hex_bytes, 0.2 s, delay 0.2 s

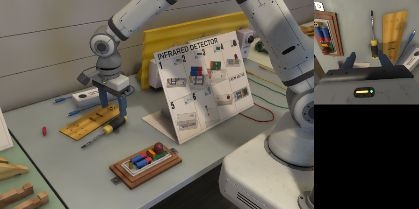R -100 519 834, 8 99 9, -78 1 62, 68. Base. Camera 631, 3 51 86, 100 -6 0

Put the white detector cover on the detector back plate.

71BA8485480F8618AD618800800800
